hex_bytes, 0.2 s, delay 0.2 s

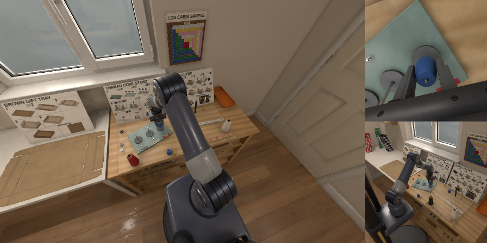R -169 712 548, -1 100 0, 95 0 31, 34. Base. Camera 1533, 0 78 63, 100 0 0

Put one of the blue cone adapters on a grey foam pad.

803809855800800800C2C800800800
